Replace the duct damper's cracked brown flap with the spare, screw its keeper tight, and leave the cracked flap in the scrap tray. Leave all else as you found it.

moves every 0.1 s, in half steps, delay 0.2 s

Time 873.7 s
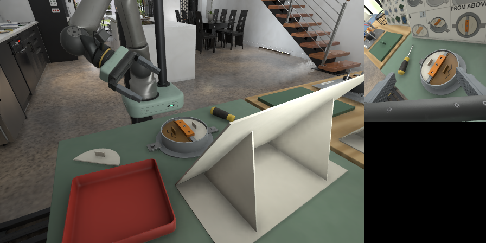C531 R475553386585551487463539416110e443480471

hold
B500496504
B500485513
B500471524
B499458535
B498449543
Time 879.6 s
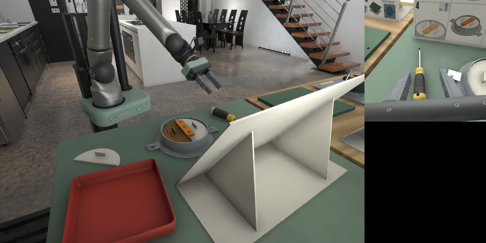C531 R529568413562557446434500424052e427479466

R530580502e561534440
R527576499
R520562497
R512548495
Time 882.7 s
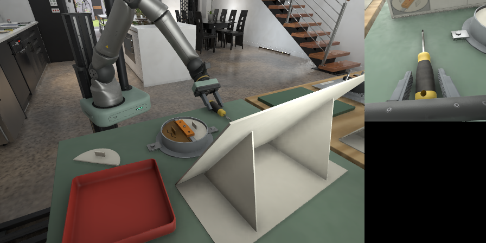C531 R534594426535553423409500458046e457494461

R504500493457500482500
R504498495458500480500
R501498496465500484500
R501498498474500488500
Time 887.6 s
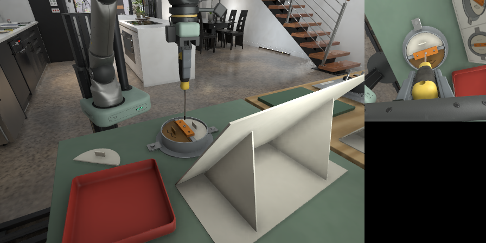C531 R500544379500600500516500401033e437489444

hold
R500500500
R500508500
R500522500500502500500
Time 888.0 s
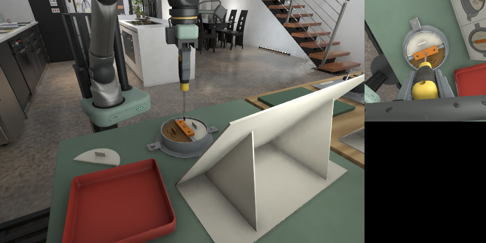C531 R500544379500600500515500401033e437489444

R500528500
R500524500
R498516499500474500500
R498510499500426500500
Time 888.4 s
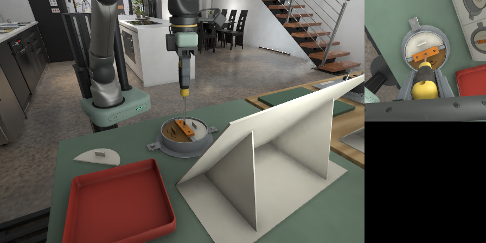C531 R500549379500600500514500401033e437489444

R498508499501394502500
R499508498501384502500
R499508498501384502500
R498508499500384500500
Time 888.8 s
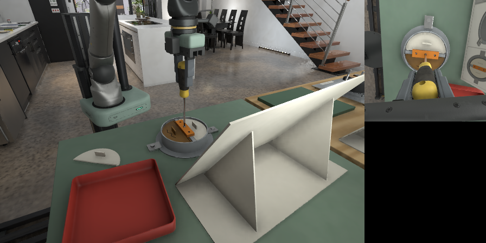C531 R500549379500600500575500434033e435489442

R498508499500384500500
R499508498499384502500e485506479
R499508498501384502500
R497508495502382501500
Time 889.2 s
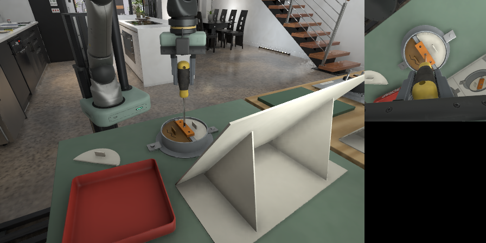C531 R500549379500600499599500516033e432489440

R499508498499382502500
R501508498499384502500
R501508498499384502500
R499508498500384500500
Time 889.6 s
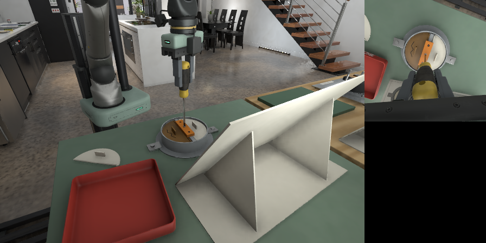C531 R500549379500600500549500587033e429491436

R499508498500384500500
R501508498499382502500
R502508499499382502500e487510473
R501508498500384500500e485512473
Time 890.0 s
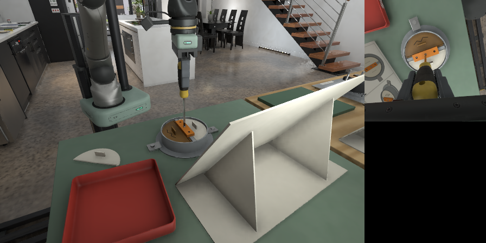C531 R500549379500600500462500593033e427492433

R501508498500384500500e486512477
R500508500500384500500
R500508500500384500500
R500508500500384500500
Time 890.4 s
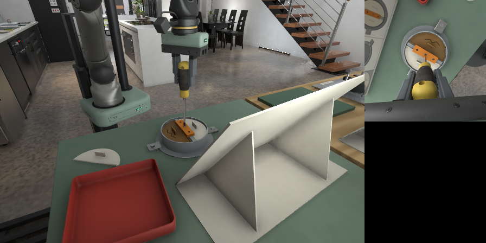C531 R500549379500600500404500529033e424494428

R500508500500410500500
R501508498502456501500
hold
hold
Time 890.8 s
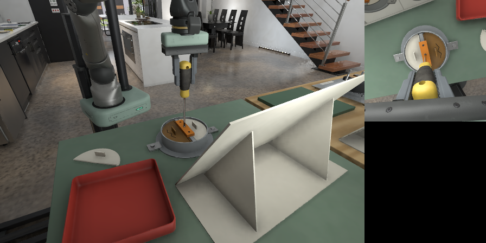C531 R500549379500600500406500466033e422496424

hold
R500498500
R500492500500508500500
R498490499500550500500
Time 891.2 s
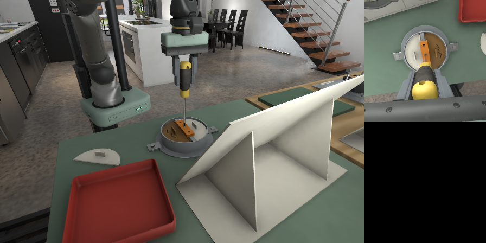C531 R500549379500600500406500466033e422496424

R498494499500594500500
R501498498500612500500
R500498500500614500500
R498500499500614500500e508492515
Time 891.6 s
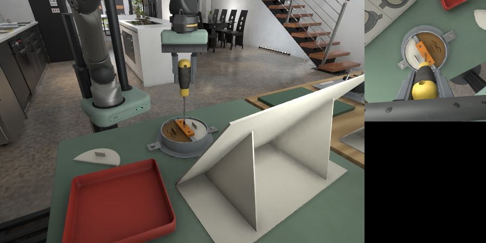C531 R500548378500600500407500536033e424494428

R498500499499616502500
R499500498499616502500
R500498500500614500500
R498498501500614500500
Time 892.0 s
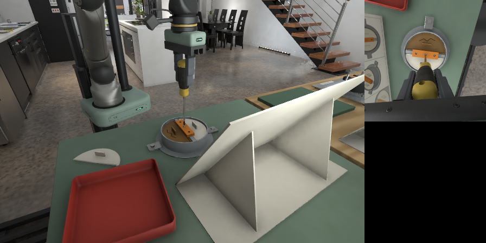C531 R500548378500600500469500595033e427492432

R498500501500616500500
R500500500500616500500
R499500502500614500500
R499500502500614500500
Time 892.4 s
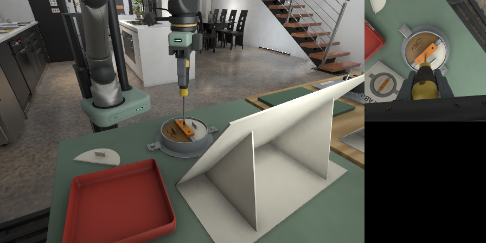C531 R499548379500600500546500589033e430491436

R499500502500616500500
R500500500500616500500e508496509
R500500500500614500500
R499500502500614500500
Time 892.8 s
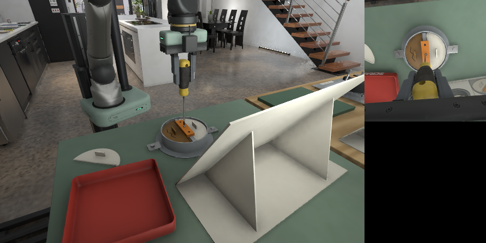C531 R500548379500600500598500520033e432490439

R501500502500616500500
R500500500500616500500
R500500500500616500500
R502498501500614500500
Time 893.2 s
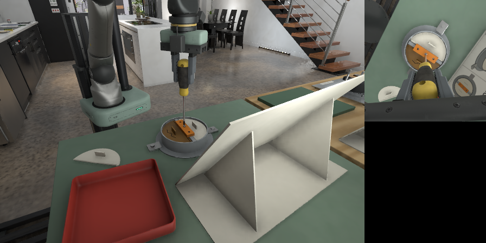C531 R500548379500600500569500428033e435489442

R502500501500606500500
R500508500500566500500
R500514500500514500500
R500510500500454500500
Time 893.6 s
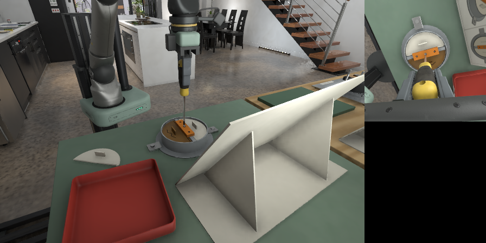C531 R500549379500600500515500401033e437489444

R498506499500406500500
R498506499500386500500e484502483
R498506499499384502500
R499506498501384502500
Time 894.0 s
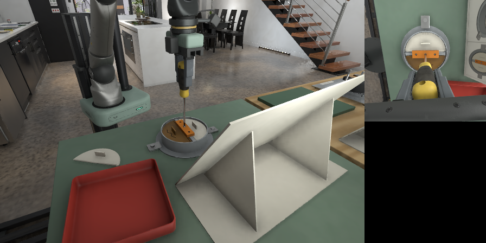C531 R500549379501600499567499426033e435489443

R499506498501382502500
R499506498500382500500
R498506499500382500500
R499506498499382502500
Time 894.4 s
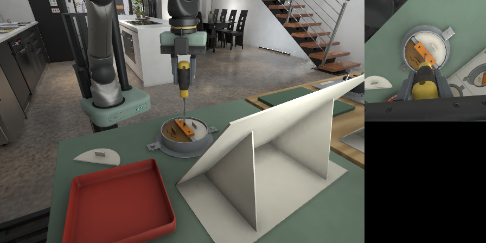C531 R499549379501600500599499516033e432489440

R499506498499382502500e488506478
R499506498499382502500
R499506498499382502500
R501506498499382502500
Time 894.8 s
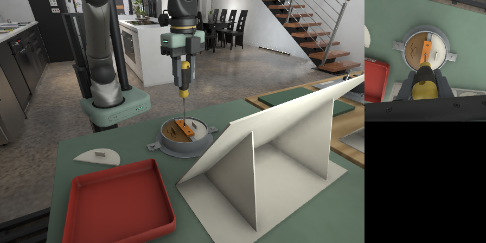C531 R500549379501600500558500581033e429490436

R501506496499382502500
R501506498499382502500
R501506498500384500500
R501506498500384500500e484512475
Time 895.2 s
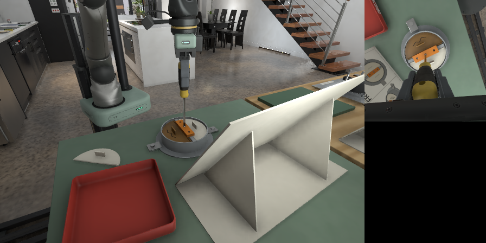C531 R500549379500600500473500596033e427492433

R501506498500382500500
R500506500500382500500
R500506500500382500500
R500506500500382500500
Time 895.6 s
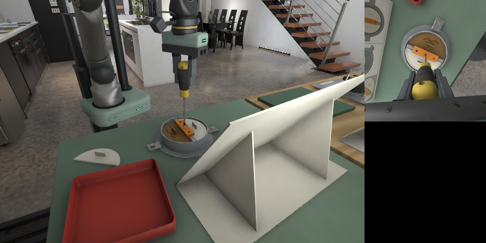C531 R500549379500600500404500529033e424494428

R500506500500390500500
R500506500500432500500
R500506500500476500500
hold
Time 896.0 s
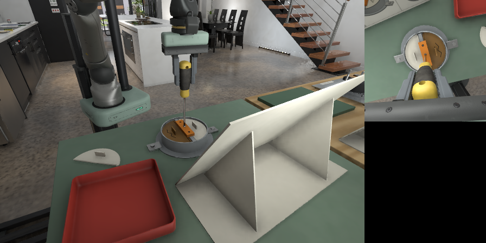C531 R500549379500600500405500468033e422496425

hold
R501498498
R501490498500508500500
R500490500500548500500
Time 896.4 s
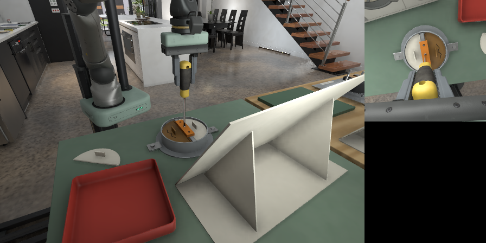C531 R500549379500600500406500466033e422496425

R498494499500592500500e507492512
R499498498500612500500
R499500498500614500500
R500500500500614500500
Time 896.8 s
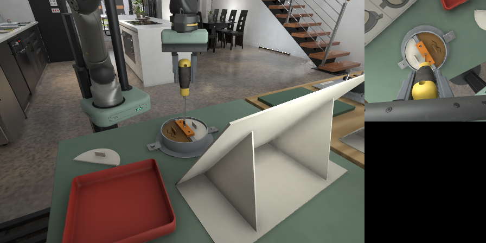C531 R500548378500600500403500525033e424494427

R500498500500616500500
R500498500500616500500
R498500499500614500500
R498500501500614500500
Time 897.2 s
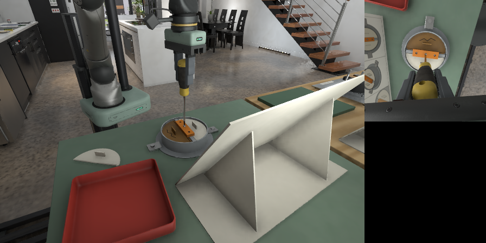C531 R500548378500600500459500591033e427492432

R498500501500616500500
R498500499500616500500
R499498502500616500500e508496509
R499500502500614500500
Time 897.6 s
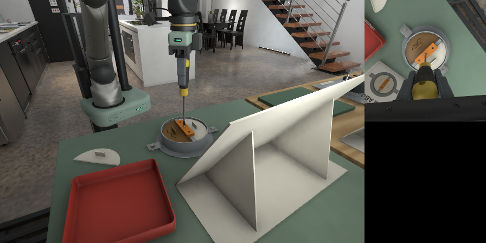C531 R499548378500600500545500589033e430490436

R500500500500614500500
R501500502500616500500
R499500502500616500500
R499498502500614500500
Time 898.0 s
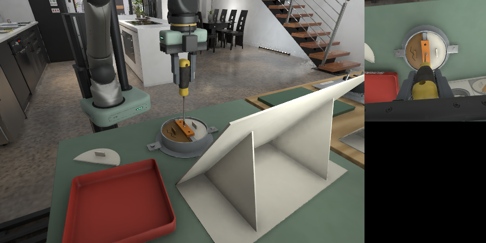C531 R500548379500600500600500509033e432490439

R500498500500616500500
R502500501500616500500
R502500501500616500500
R502500501500616500500
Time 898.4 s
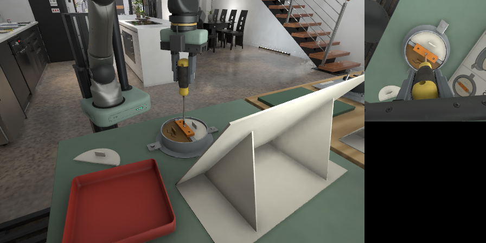C531 R500548379500600500577500436033e435489442

R502500501500606500500
R500508500498566499500
R500514500498514499500
R498510499500454500500
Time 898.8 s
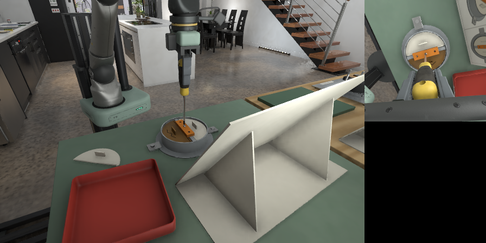C531 R500548379500600500515500401033e437489444

R498508499502406501500e486502484
R498506499502386501500e483502480
R498506499500382500500
R498506499499382502500
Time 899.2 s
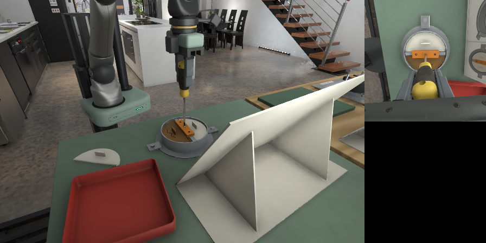C531 R500549379500600500567499425033e435489442

R499506498501382502500
R499506498501382502500
R499506498500384500500
R498506499499384502500
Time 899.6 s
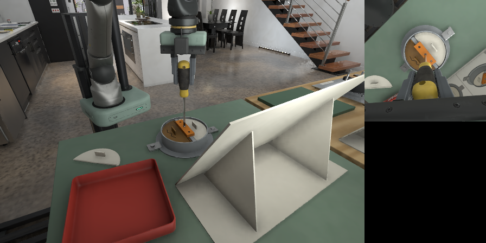C531 R500549379500600500600500506033e432489440

R499506498499382502500
R499506498499382502500
R499506498499382502500e486510475
R501506498499382502500
